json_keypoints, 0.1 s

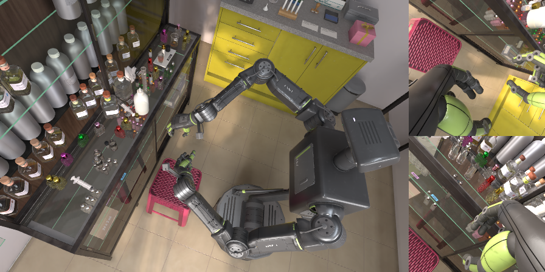R 612 -137 140, 1 0 -100, 100 9 1, 40, tips 15 19 124, 23 74 125, 6 74 125, -10 40 66, -21 39 60. L 539 -33 167, -28 -95 -15, -50 1 86, 40, tips 15 -19 124, 24 -75 126, 6 -75 125, -10 -40 66, -21 -39 59. Base. Camera 547 423 1142, -5 -50 -86, -97 -18 16
{"right": {"points": [610.7, -136.3, 260.0, 582.0, -139.1, 139.7, 642.0, -134.0, 140.3], "thumb": [15.0, 19.1, 124.1], "index": [23.5, 74.4, 125.1], "middle": [5.9, 74.1, 125.1], "ring": [-10.1, 40.4, 66.0], "little": [-21.0, 39.1, 59.8]}, "left": {"points": [572.5, 80.8, 185.7, 523.7, -32.6, 193.5, 554.0, -33.2, 141.3], "thumb": [15.1, -19.4, 124.3], "index": [24.1, -74.9, 125.5], "middle": [6.1, -74.6, 125.5], "ring": [-9.8, -40.1, 66.2], "little": [-21.0, -39.4, 59.2]}, "base": [0.0, 0.0, 0.000]}

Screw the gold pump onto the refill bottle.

{"right": {"points": [610.8, -135.3, 260.0, 582.2, -138.4, 139.7, 642.0, -133.3, 140.3], "thumb": [15.1, 18.8, 124.1], "index": [23.4, 74.4, 125.1], "middle": [5.9, 74.2, 125.1], "ring": [-10.2, 40.6, 65.8], "little": [-21.2, 39.5, 59.5]}, "left": {"points": [572.6, 81.6, 185.6, 523.9, -31.9, 193.5, 554.2, -32.5, 141.3]}, "base": [-10.5, -58.2, -0.001]}
